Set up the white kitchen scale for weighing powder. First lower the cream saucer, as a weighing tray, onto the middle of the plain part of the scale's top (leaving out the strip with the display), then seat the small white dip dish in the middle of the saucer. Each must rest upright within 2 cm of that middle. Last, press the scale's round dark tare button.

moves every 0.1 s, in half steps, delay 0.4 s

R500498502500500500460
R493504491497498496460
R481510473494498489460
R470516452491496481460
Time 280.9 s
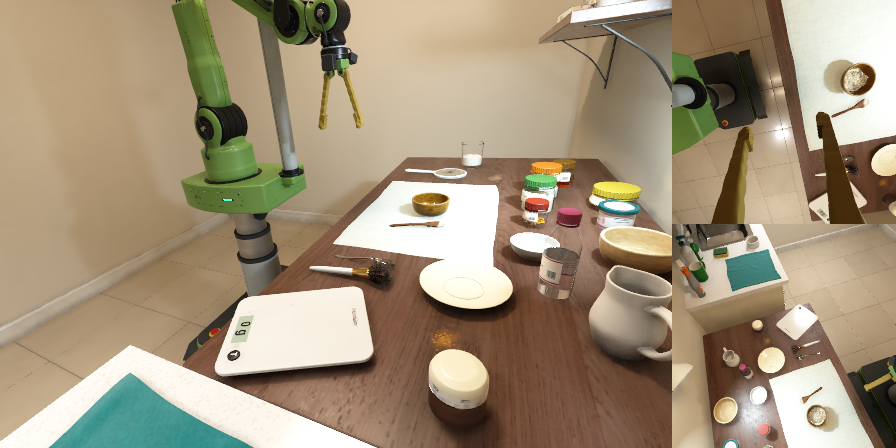C523 R500529481501600500590500456096e396398542

R462520439488494476460
R457524430485492472460
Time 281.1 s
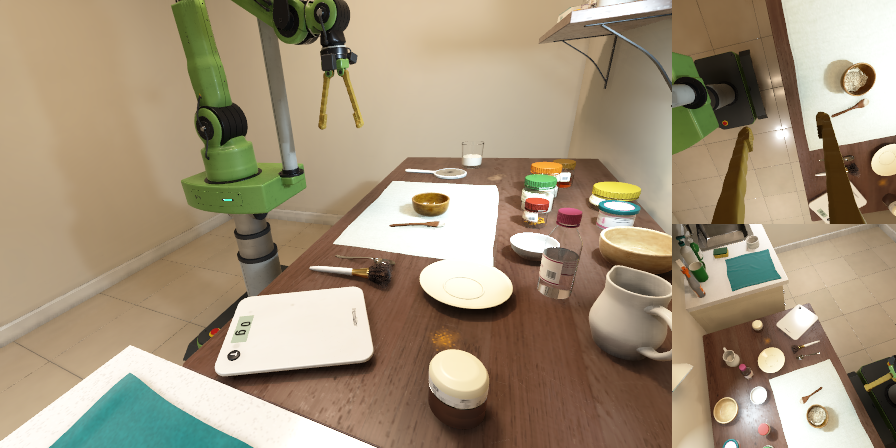C523 R500529480501600500590499457095e396398542

R454524426483494470460
R455524422483494470467
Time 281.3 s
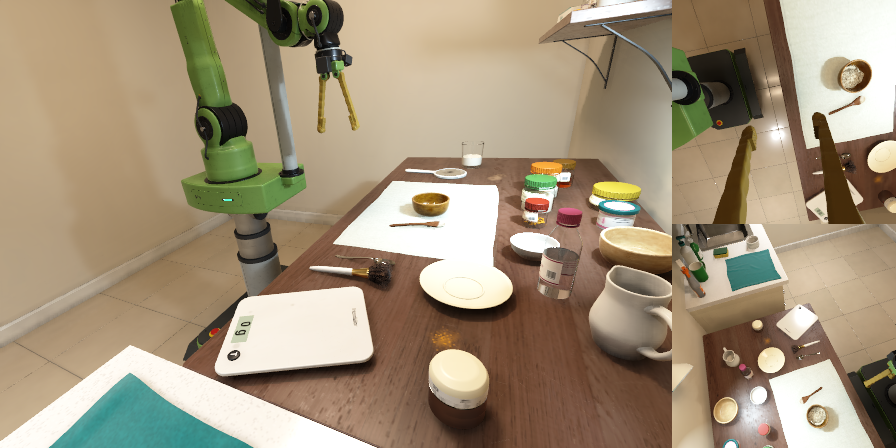C523 R497530476506600498590494457081e394398543

R457524422483494470500
R459526421483494470500
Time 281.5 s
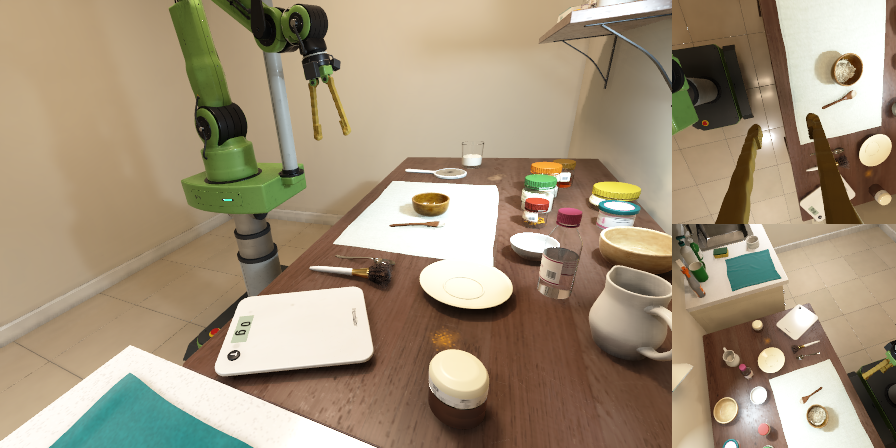C523 R493533469516599495590483460064e391399546

R461526421483494472500
R465528418483494472500
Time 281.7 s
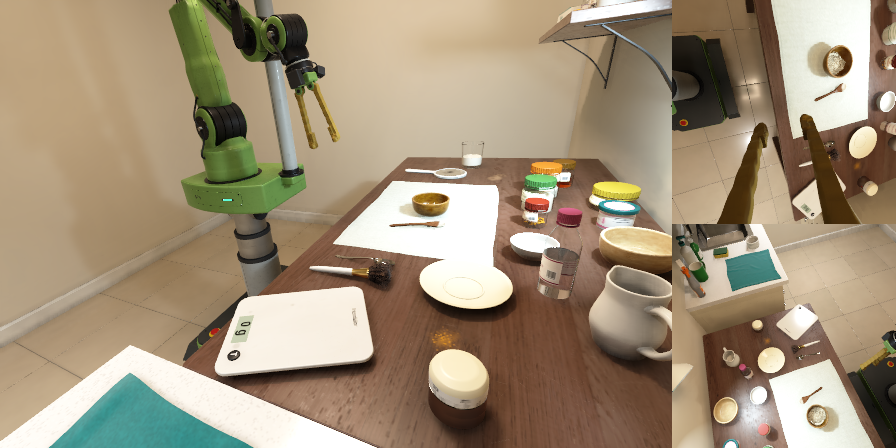C523 R488536461527596490589471463046e389399550

R470528416483496472500
R474530415483496472500
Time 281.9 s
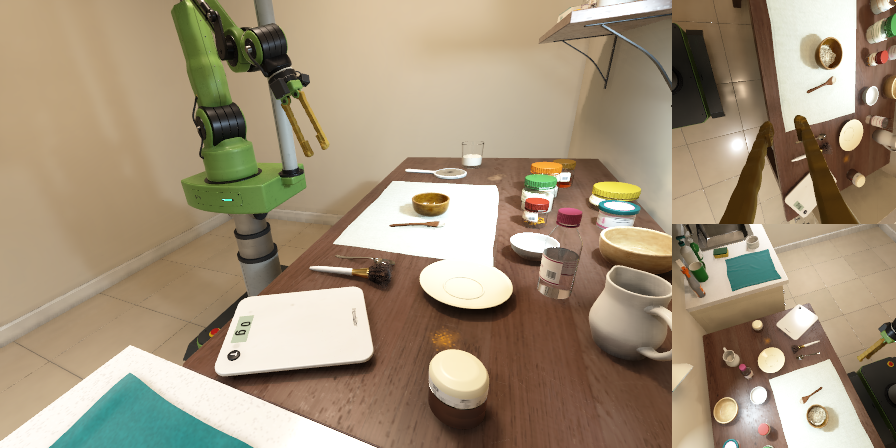C523 R484538453538591486585460467028e390399551

R483530418486496476500
R493530418490498477500
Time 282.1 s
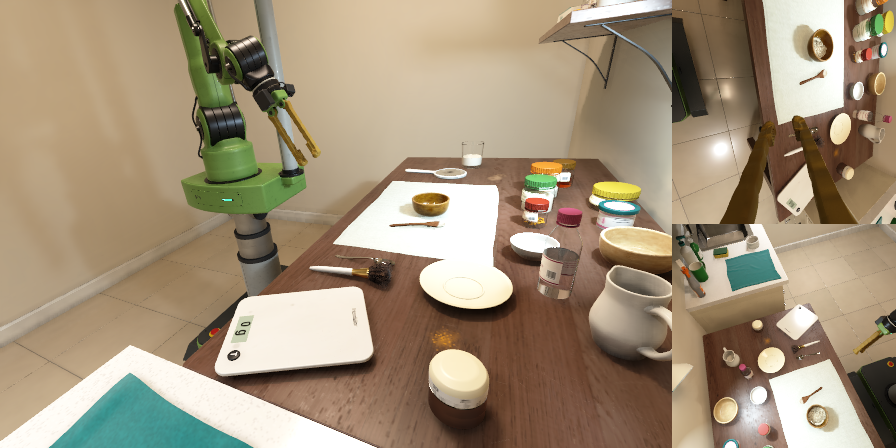C523 R479541445548586483581449472026e395399549

R508530422493498479500
R524530423493500483500
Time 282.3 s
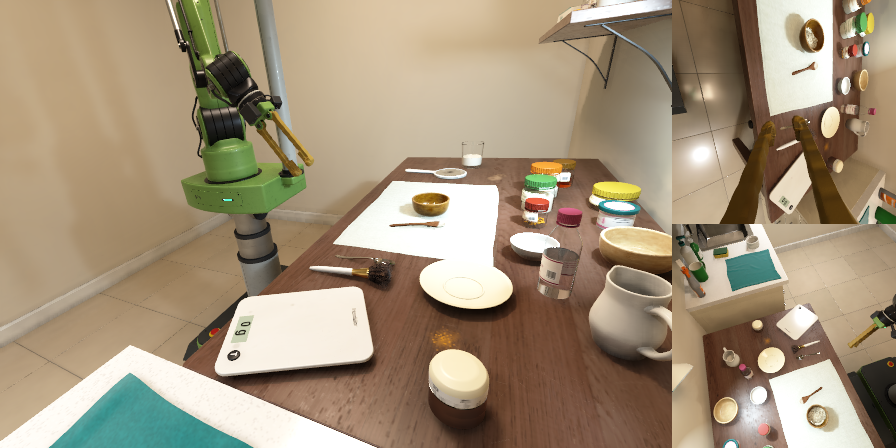C523 R476544436558579479575439476026e400398541

R543532426496504485500
R564534433496510486500
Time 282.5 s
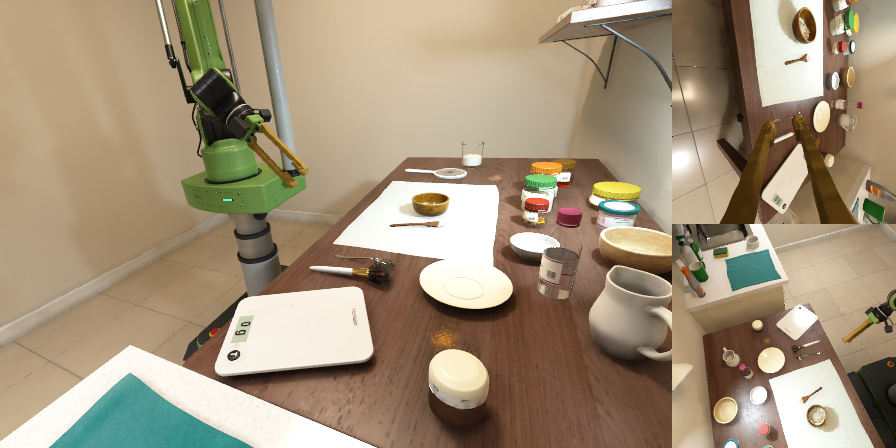C523 R475548427565572476569431481026e405398528

R577534439496516488500
R587532450497524492500
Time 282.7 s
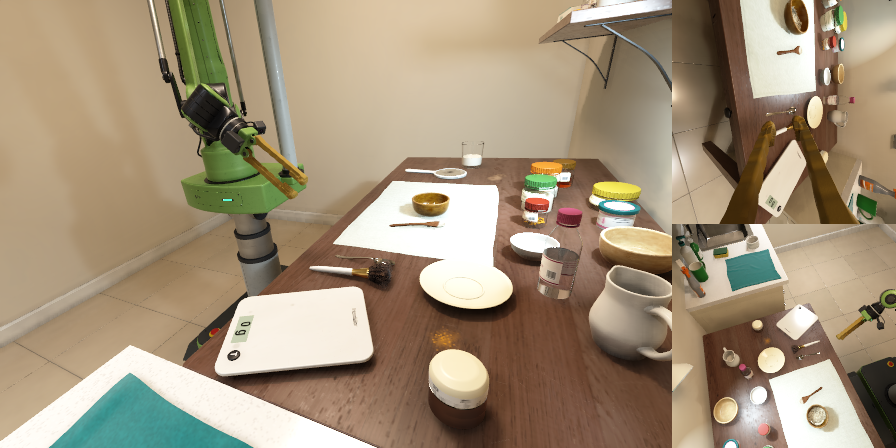C523 R476551418571566475563425483026e409401513

R590530457499530492500
R596530465497534492500
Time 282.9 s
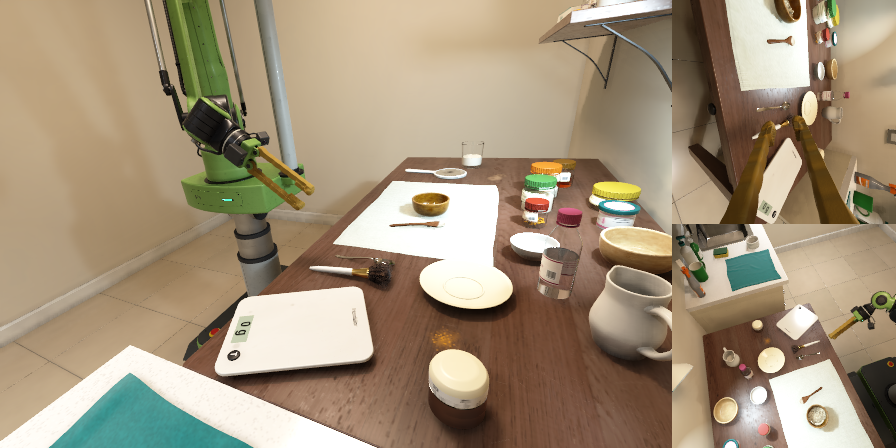C523 R481554410574561473559421483026e413404500

R594528467497534494500
R591524473497534494500
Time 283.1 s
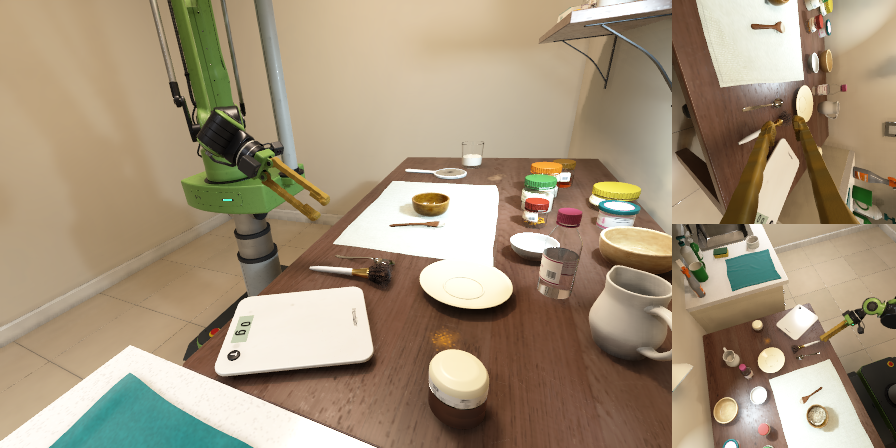C523 R489558404575558467554418480026e418409490

R584522479497534496500
R579520486497532496500
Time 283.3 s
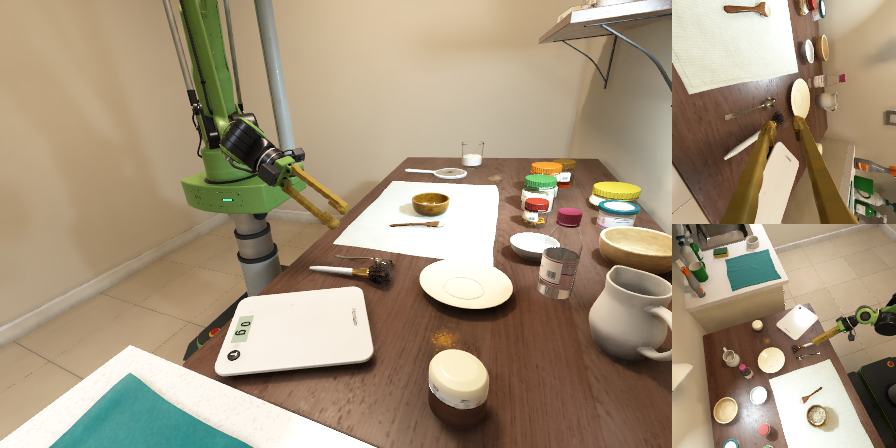C523 R499561399572556458549417474026e425413485

R575518488497530496500
R569516489499528496500
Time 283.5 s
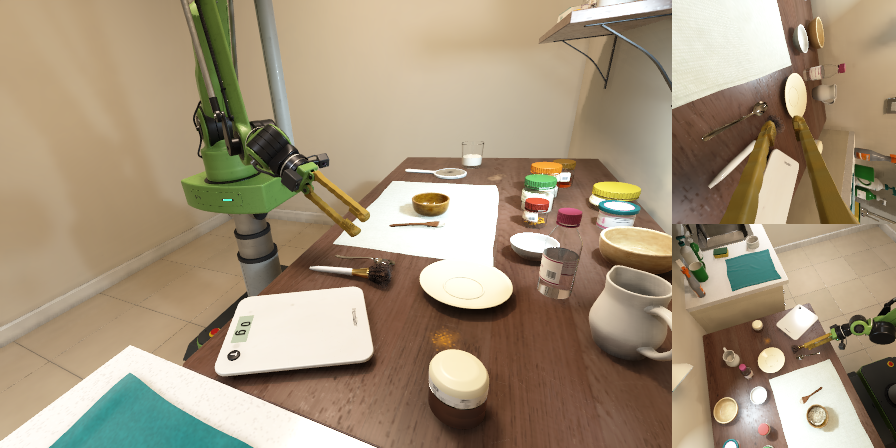C523 R508565396567554449544416469026e434416482

R565516490499528496500
R555514491497526496500
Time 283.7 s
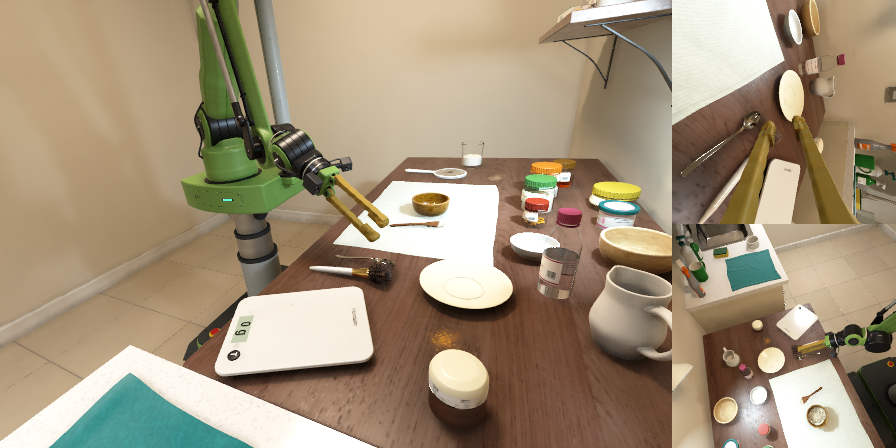C523 R517567393561553441539415465026e442420481

R545510493498520498500
R530504495500512498500
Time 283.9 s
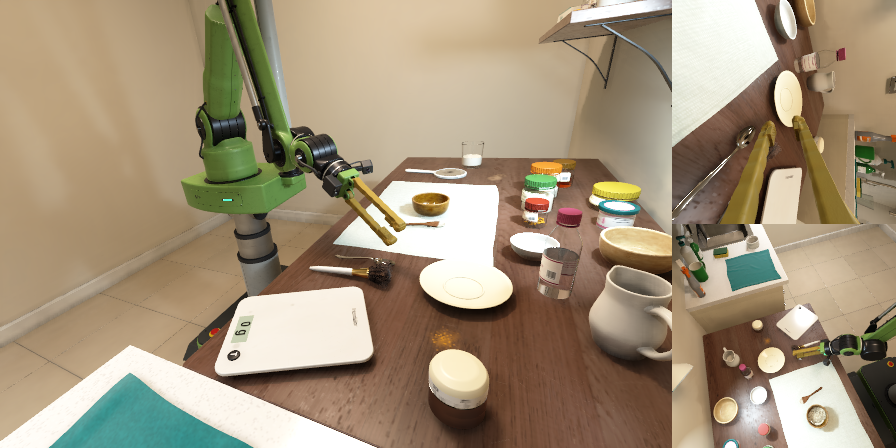C523 R524569392555551434534414462026e450423481

R514500500500506500500
hold
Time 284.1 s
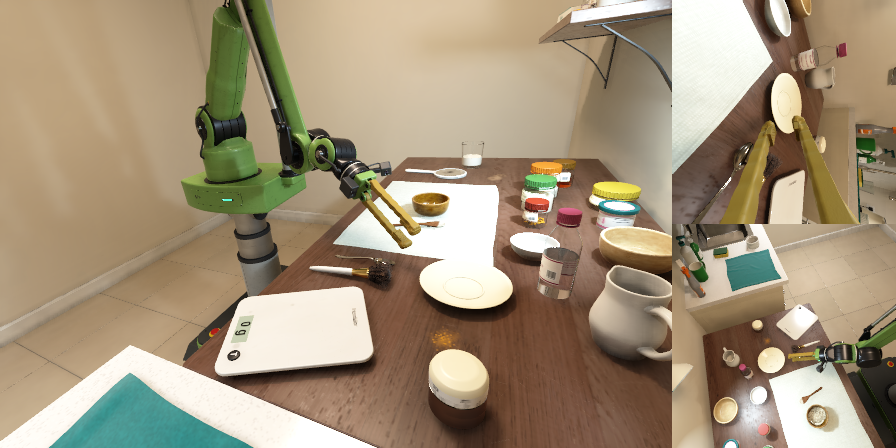C523 R531571390549551429529414459026e457426482

hold
R500500502
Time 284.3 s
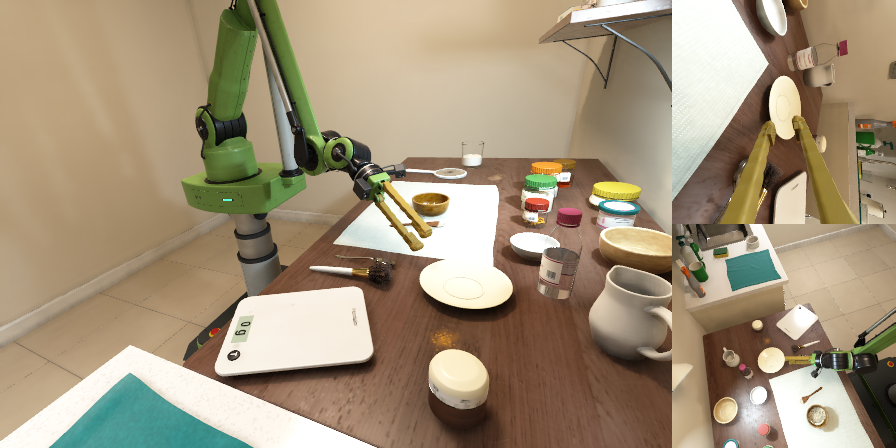C523 R535572389545550426526413457026e462429483

hold
hold
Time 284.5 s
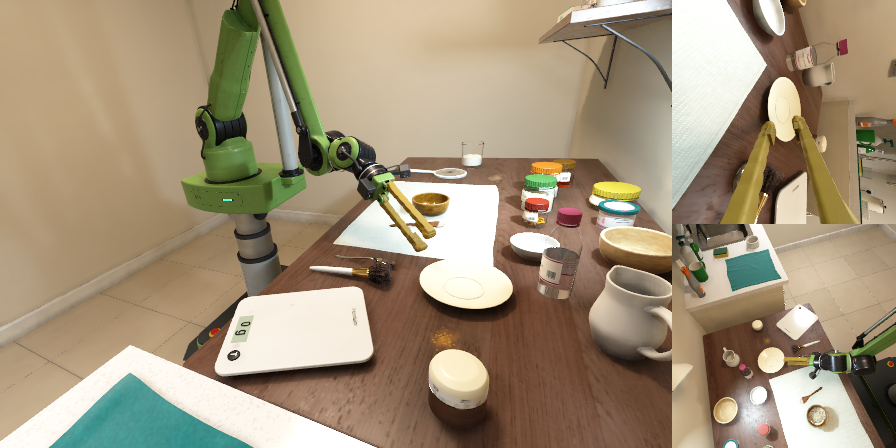C523 R536572389544550425525413457026e463429483

R503500504
R503500506
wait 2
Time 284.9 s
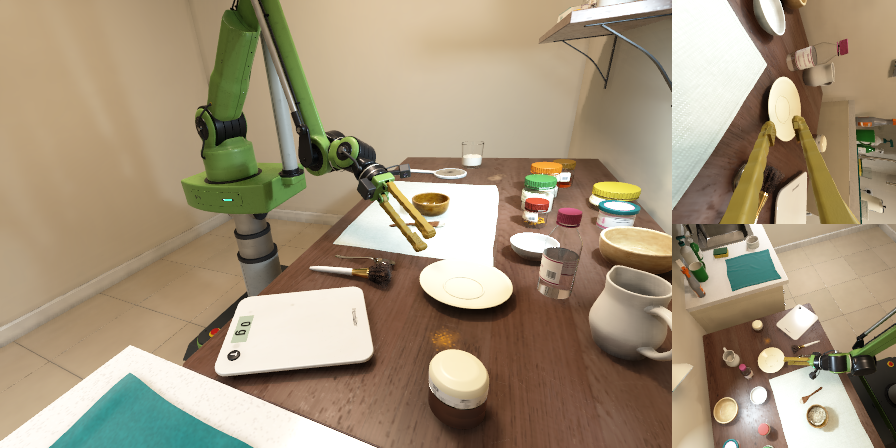C523 R536572389544550425525413457026e463429483

hold
R504516497
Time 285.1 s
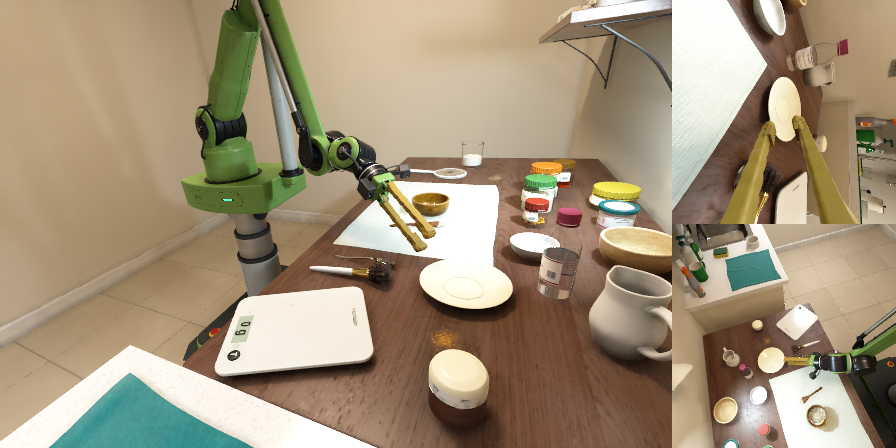C523 R536572389544550425525413457026e463429483

R507532493
R510540486
R510532484
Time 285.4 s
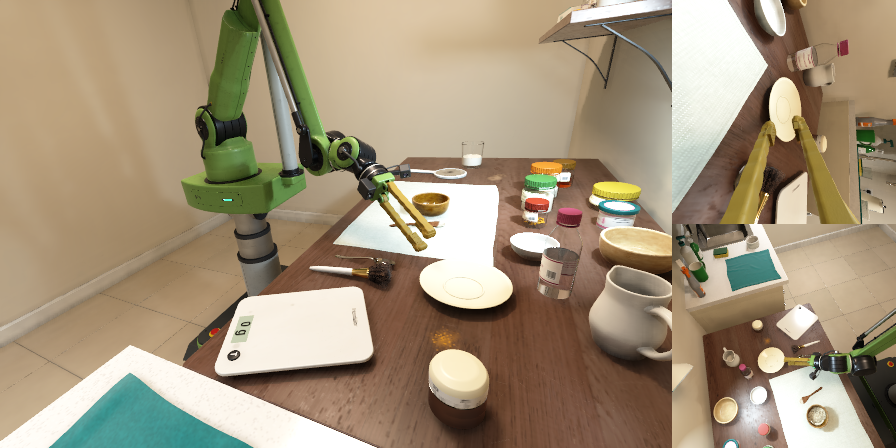C523 R536572389544550425525413457026e463429483

R513522480
R517512477
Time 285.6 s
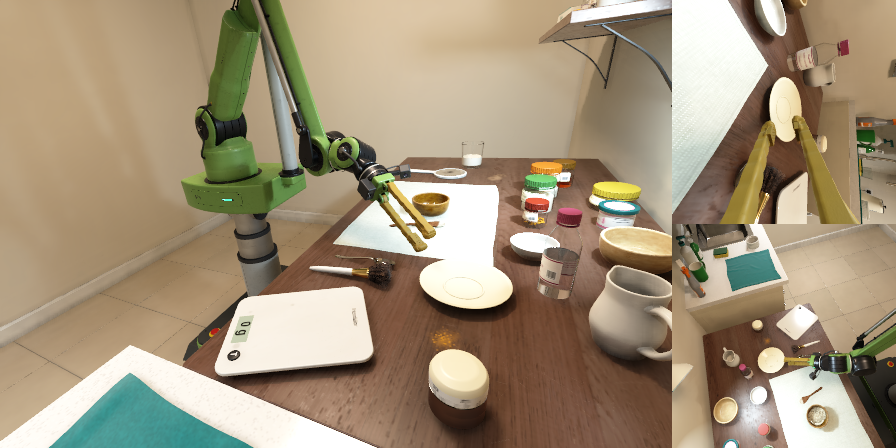C523 R536573389544550425525413457026e464430482

R515504479
R511502482
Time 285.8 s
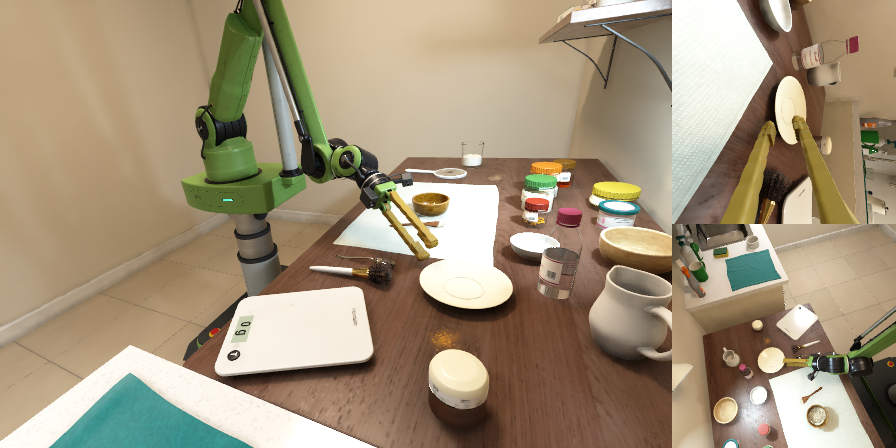C523 R537578388544550425525413457026e467434480

R508502489
R505502495500500500474
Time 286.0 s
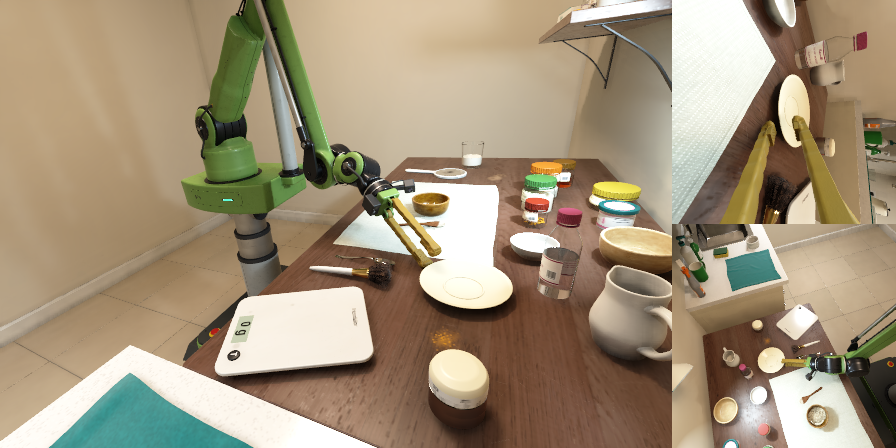C523 R538581385544550425525413457026e468437477

hold
hold
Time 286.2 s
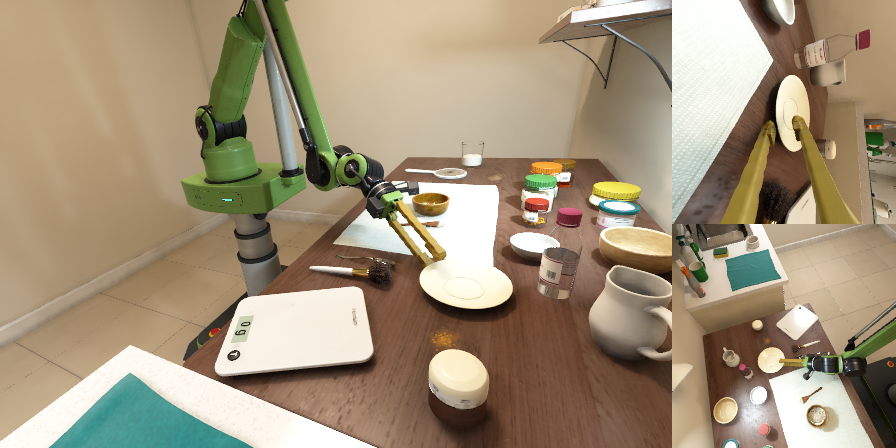C523 R540581383544550425525413457026e468438476

hold
hold
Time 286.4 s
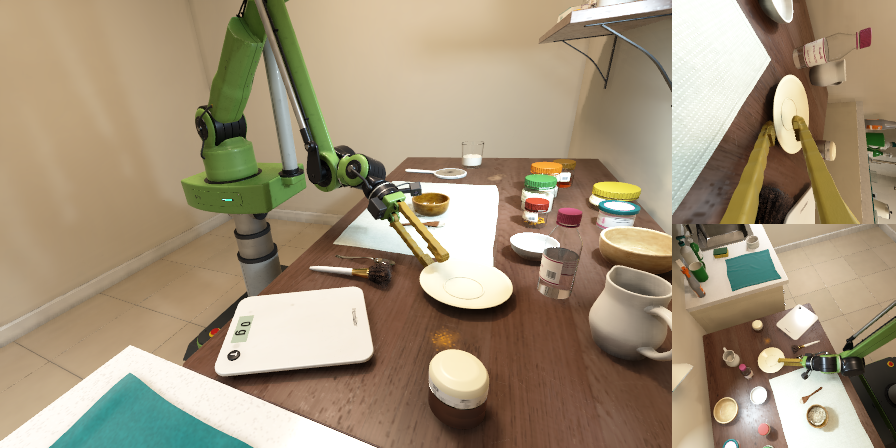C523 R541581382544550425526414457025e468438476

hold
hold
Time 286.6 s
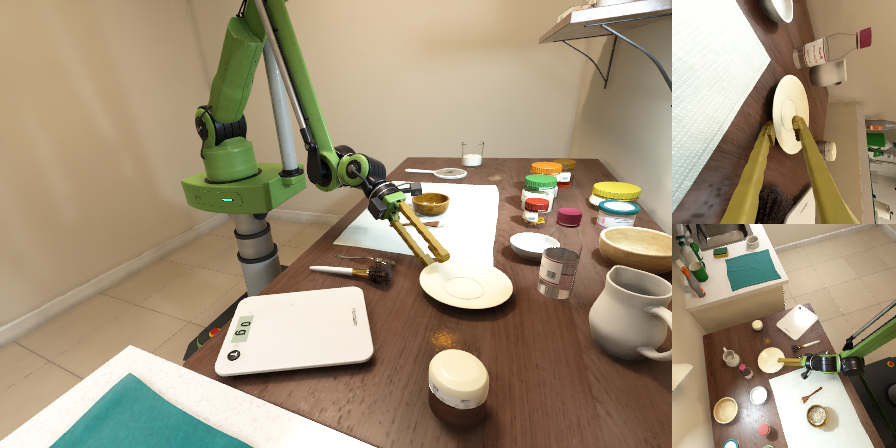C523 R541581381544550426526414456025e468438476

hold
hold
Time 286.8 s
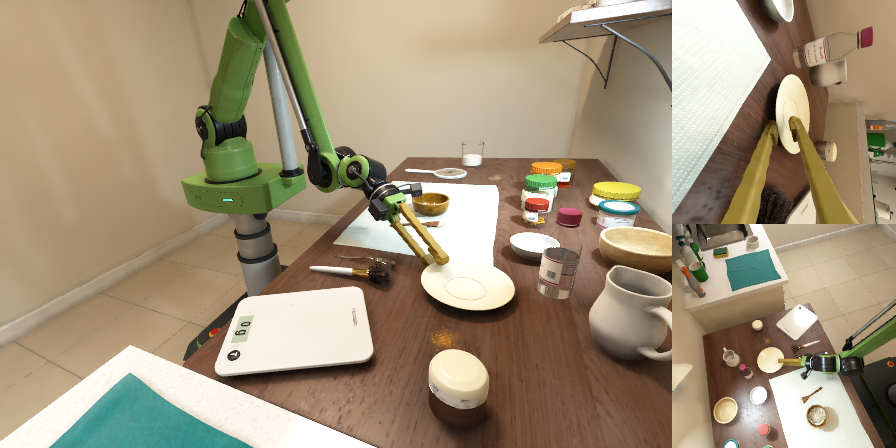C523 R541581381544550425525414457011e469438476

hold
R500490502
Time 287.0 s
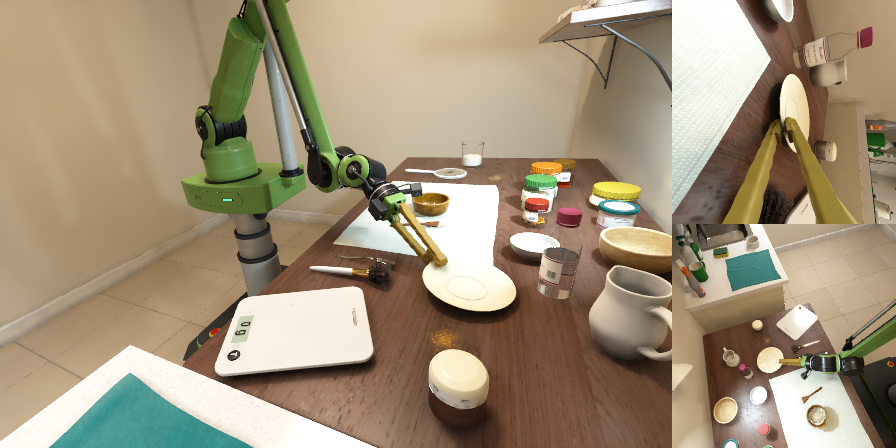C523 R541581381544550425525414457001e469438476

R500476502
R501460504
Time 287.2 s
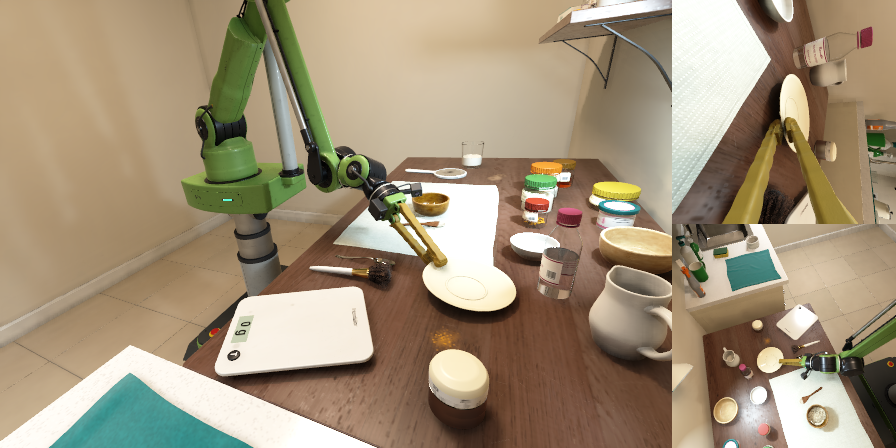C523 R541581381544550425525414457001e469438476

R501446504
R498436502
R492430499498500498500
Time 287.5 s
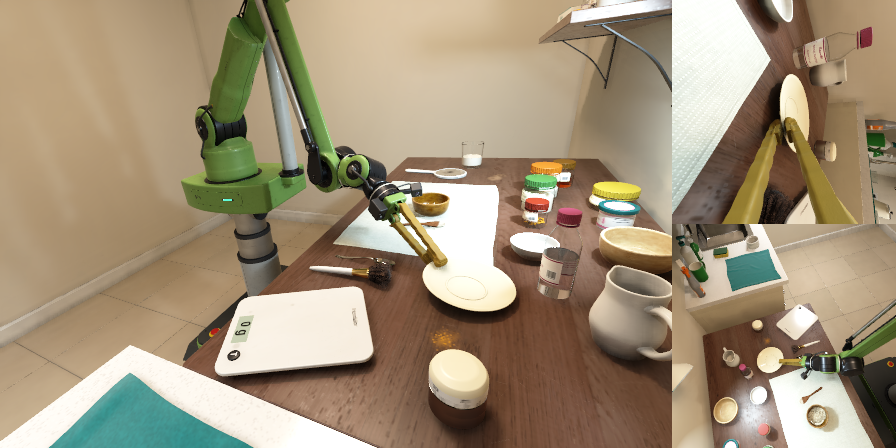C523 R541581381544550425525414457001e468438476

R490434500
R488442500
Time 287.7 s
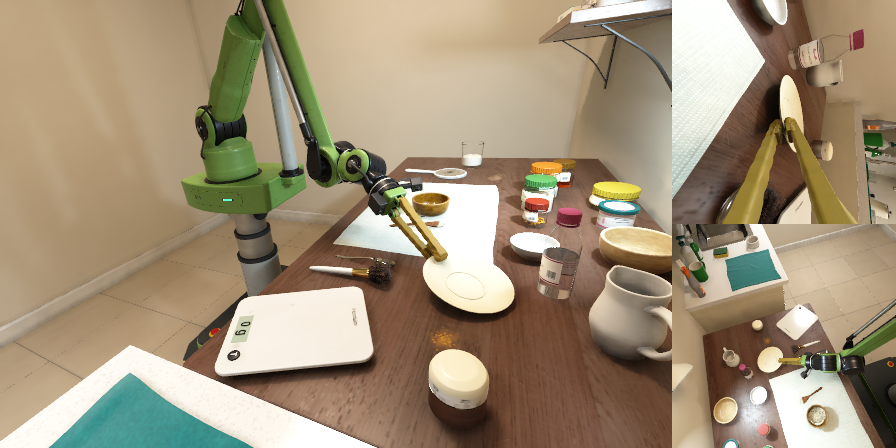C523 R541577381544551426526414456001e466435478

R492460499
R496480501
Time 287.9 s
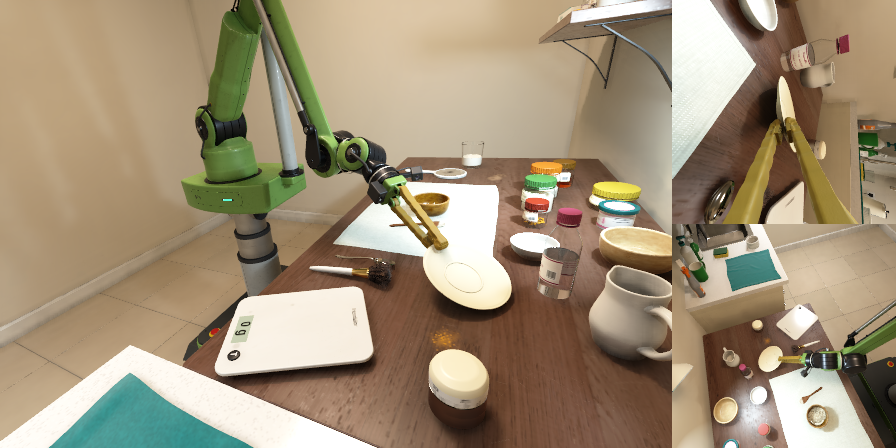C523 R541571381543551426526414456001e463430481

hold
hold
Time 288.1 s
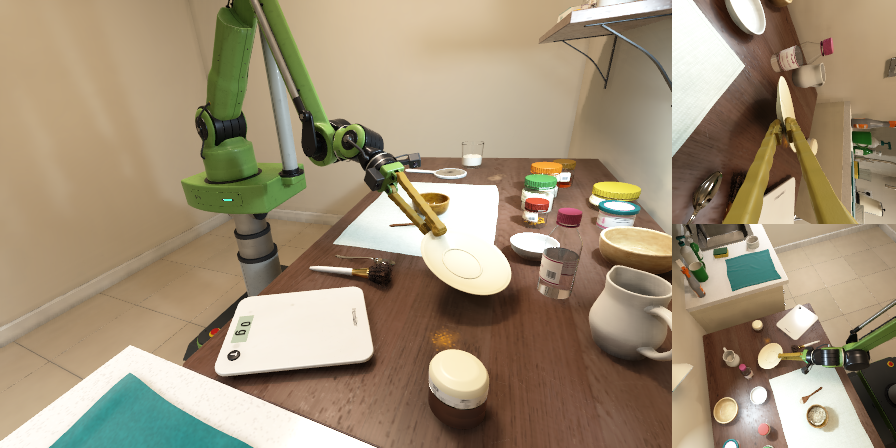C523 R539564381544551426526414456001e458425485

hold
hold
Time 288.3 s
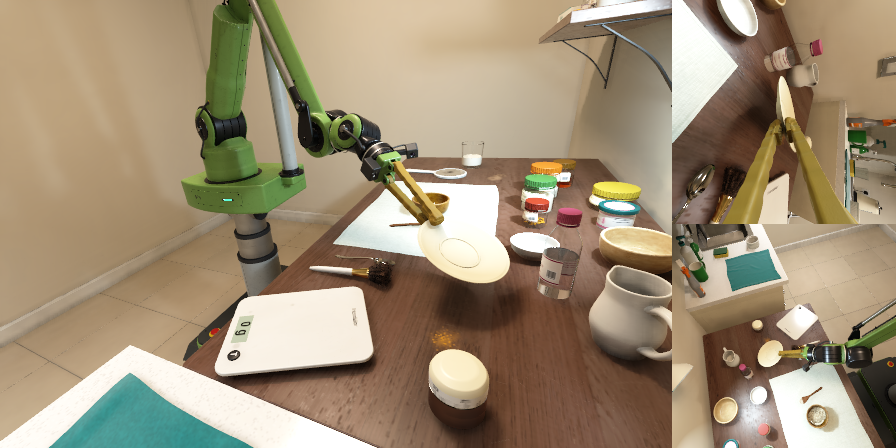C523 R538559381544551426525414456001e455422487

hold
hold
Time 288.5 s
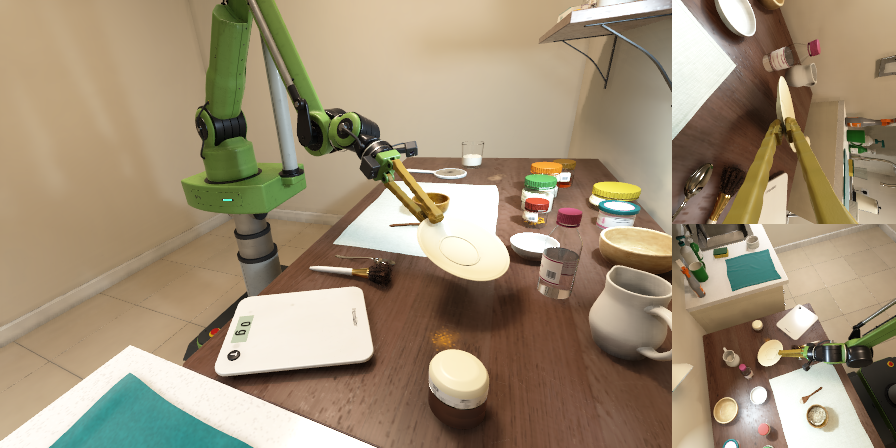C523 R538559380544550425525414457001e455422487

hold
R477498496500504500500
R450498490502508502500
R428496483504510501500
R418496481507514503500
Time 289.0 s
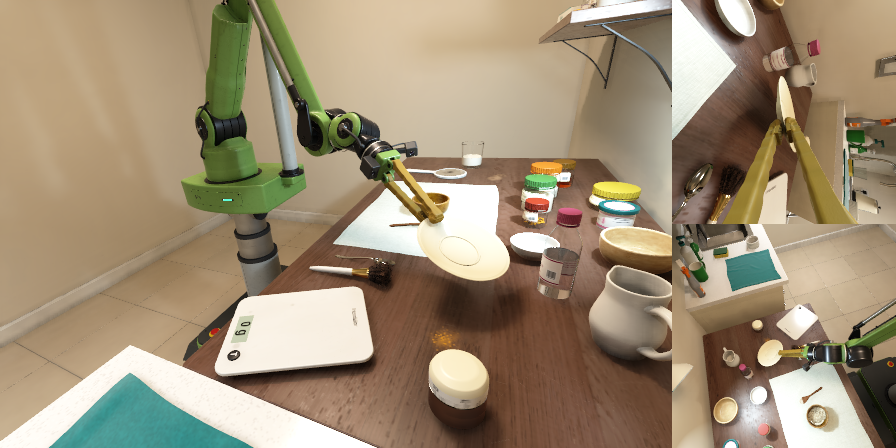C523 R538559380544550425525414457001e455422487

R407498478507516503500
R399496477507516503500
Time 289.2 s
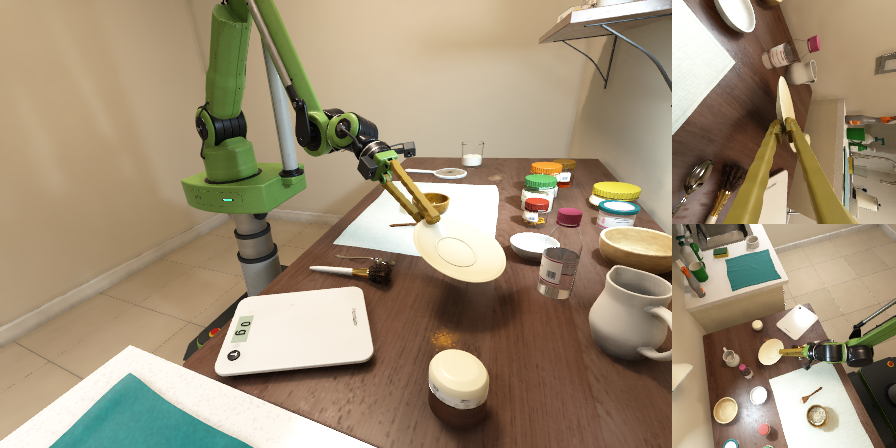C523 R535559380542551425525414456001e454422487

R395496474507518503500
R395496476507518503500
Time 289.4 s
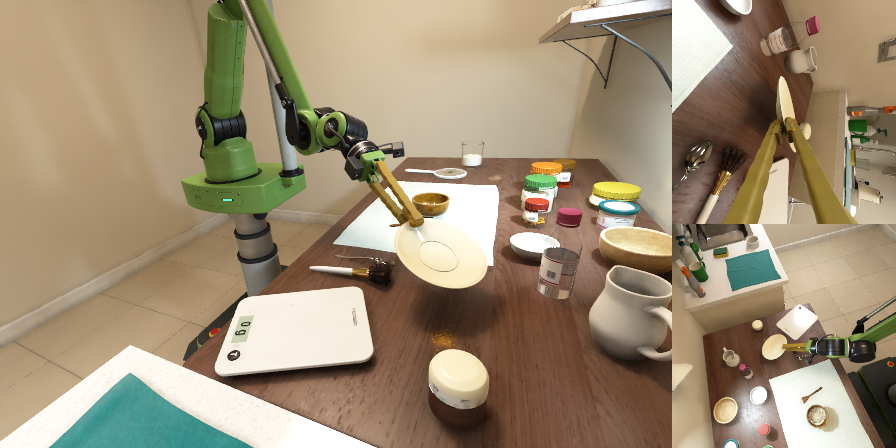C523 R527559378539553425524415453001e451420487

R395498476507518505500
R397498476507516505500
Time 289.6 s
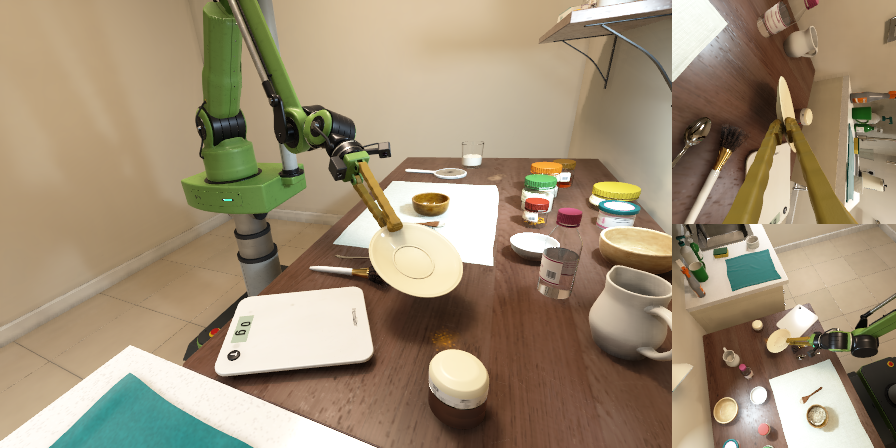C523 R516559375534555424522417449001e447419487

R405504478507516503500
R420514480505514503500
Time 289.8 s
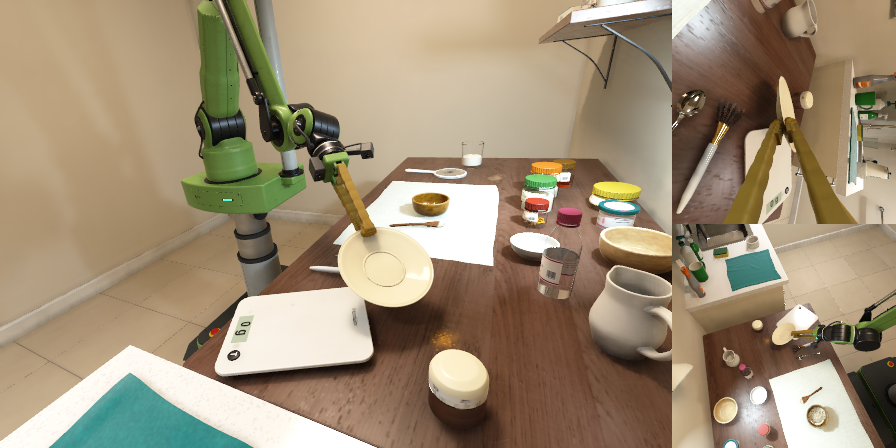C523 R505559372529558424519419445001e442417487

R449534488503510504500
R477550496
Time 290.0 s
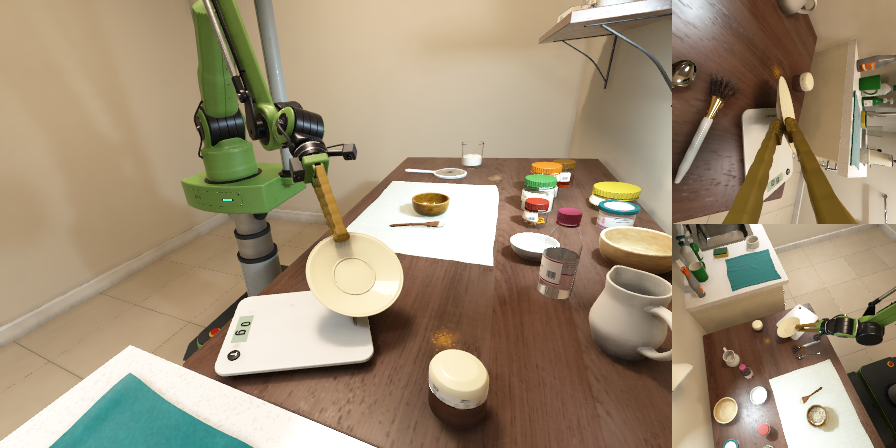C523 R494559370524561424517421442001e438415487

R496552501
R500544502
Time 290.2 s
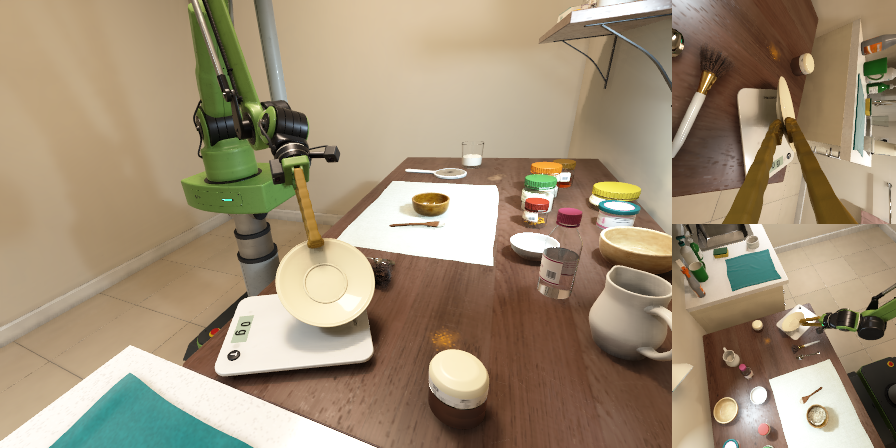C523 R484560367520563425515422439001e434414487

R500538502
R502536502
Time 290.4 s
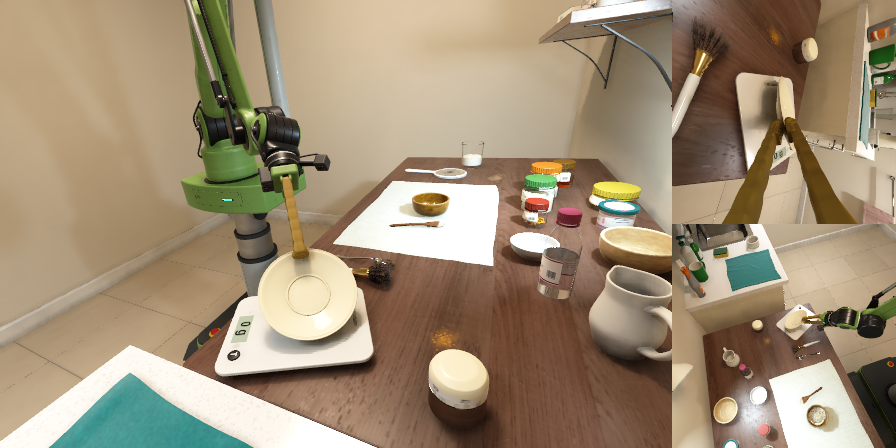C523 R479564366517564425514423438001e433415484

R502528502502500500500
R502520502502500500520
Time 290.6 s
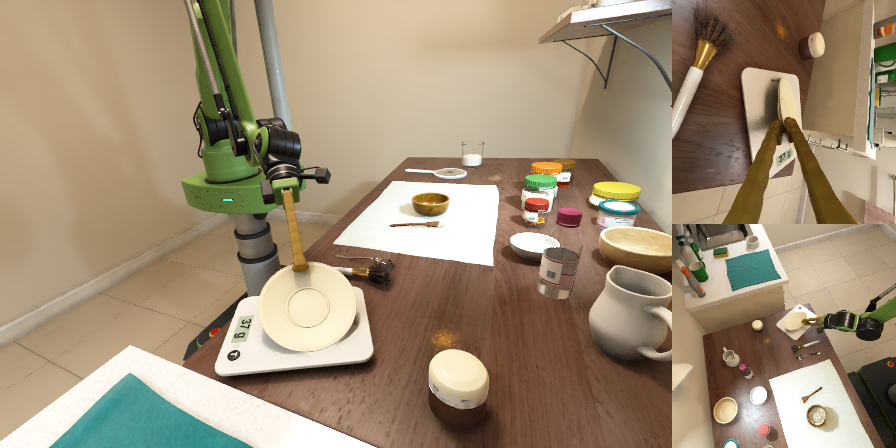C523 R479570366517563424514423438001e436419479

hold
R502502502502500502500
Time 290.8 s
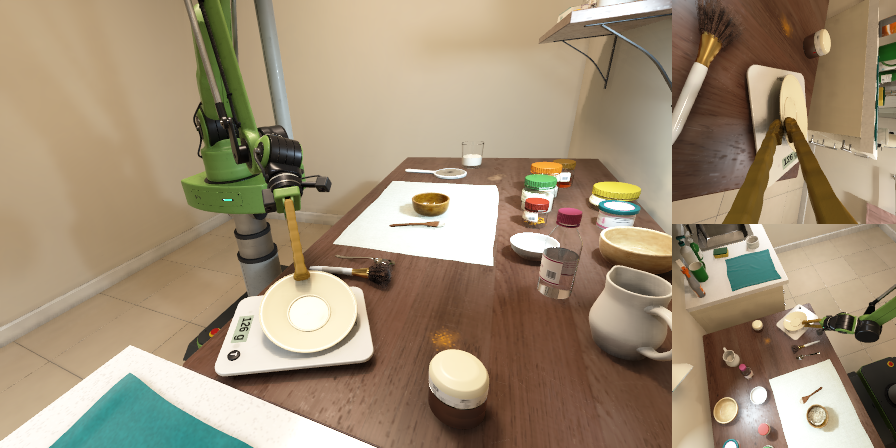C523 R479574366517563424514422438001e438421475

hold
hold
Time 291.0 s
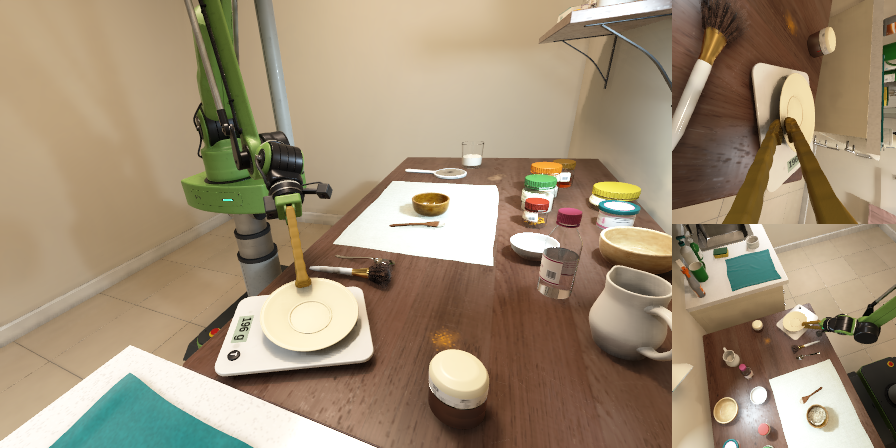C523 R479576366517563425513423438001e439424473

hold
R500498502
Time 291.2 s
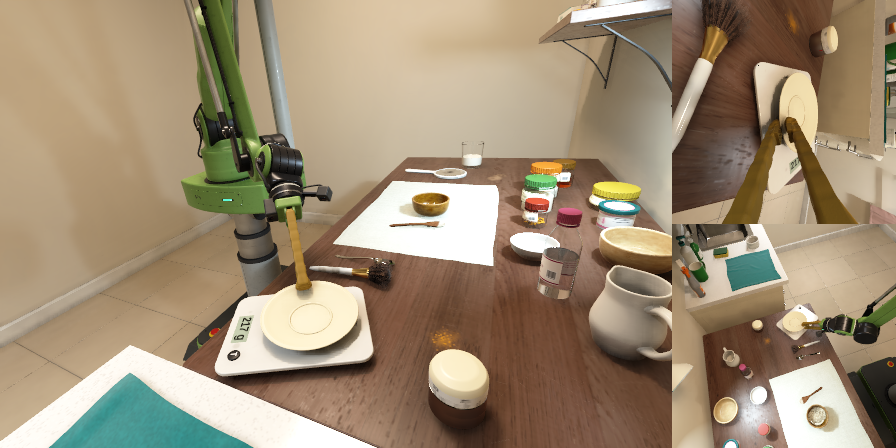C523 R479577366517564425514423438007e440424472

hold
hold
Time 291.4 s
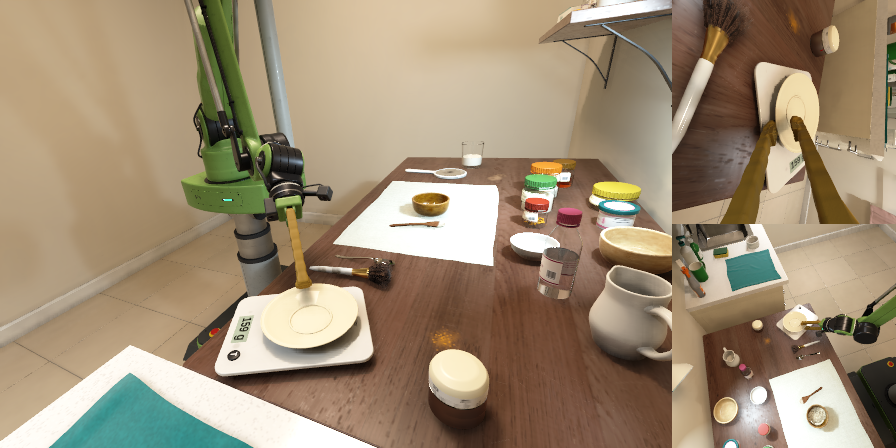C523 R479577366517564425514423437024e439424472

hold
R497494521
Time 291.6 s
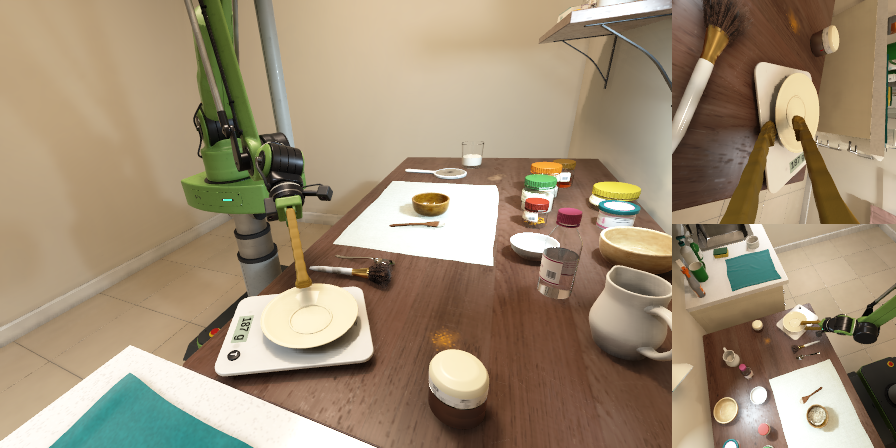C523 R479577366517564425514423437026e439424472

R494488539
R492468542
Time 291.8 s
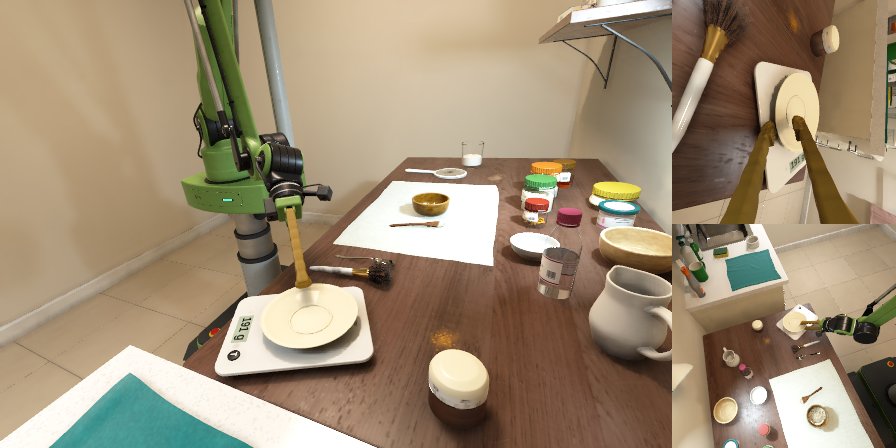C523 R479577366517564425514423437026e439424472

R499450531500500500540
R524440527506500501540
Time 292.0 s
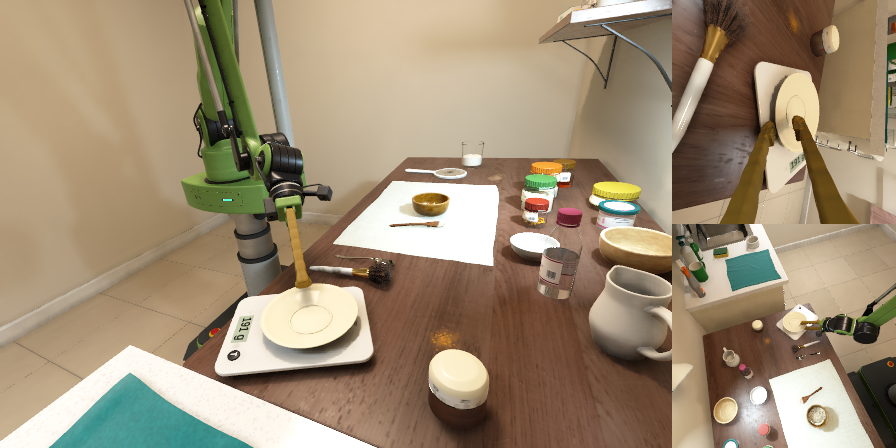C523 R479577366517564425514423437026e439424472

R556444523512500502540
R586466521517500503540
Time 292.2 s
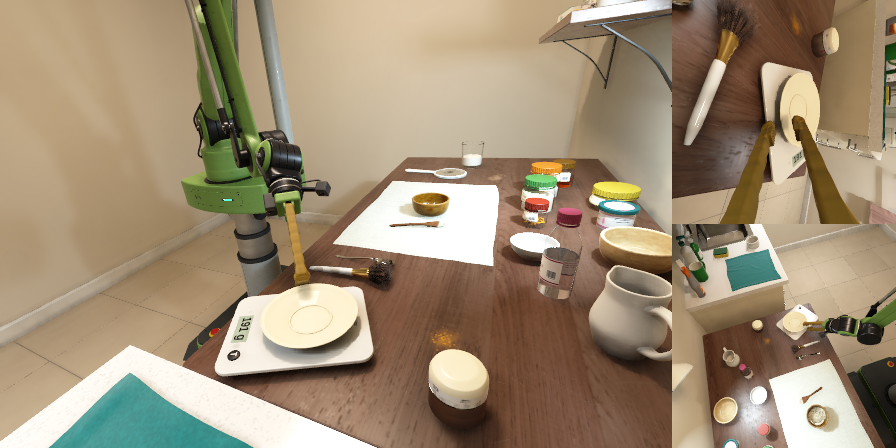C523 R478576371517564425514423437026e439423474

R604488520521500505540
R615502520523500504540
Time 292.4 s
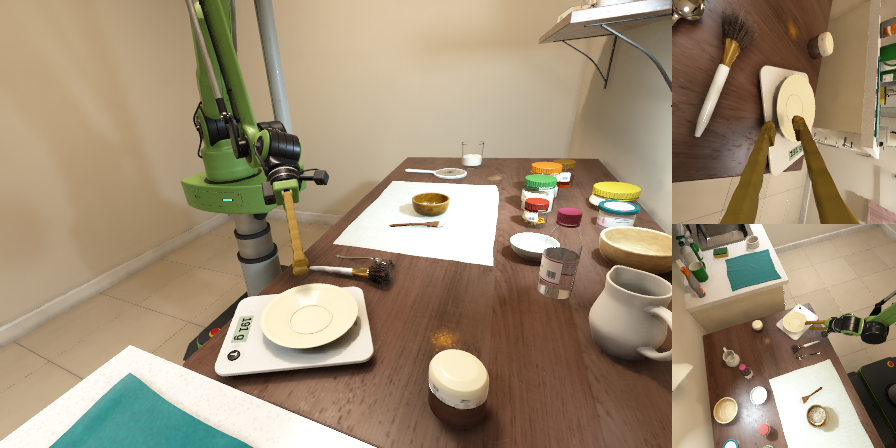C523 R478570373517565426514424437028e437419479

R613502523523500504540
R613504523523500504500
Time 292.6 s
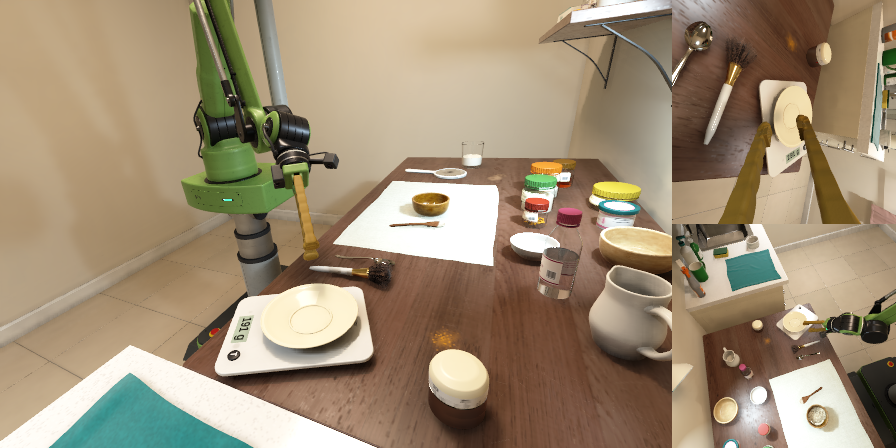C523 R485564376516569430515428432043e435414487

R613504521523498504500
R611502521523498504500
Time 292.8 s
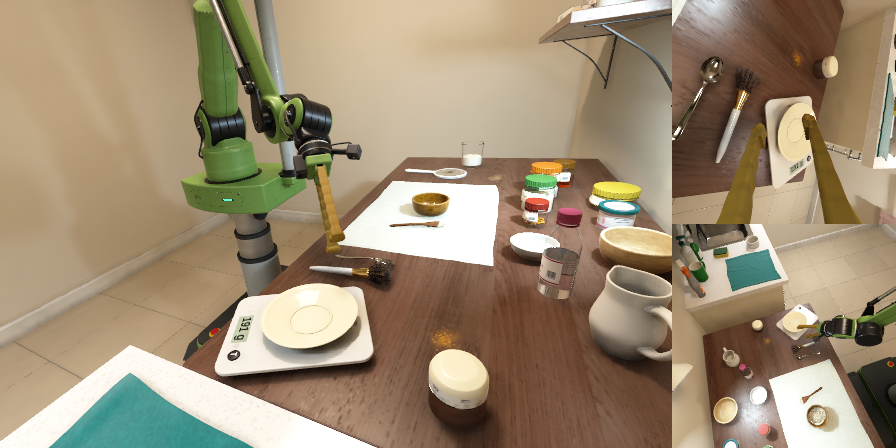C523 R497564377514575436516434427061e438414490

R613502521525500504500
R613502523525500504500
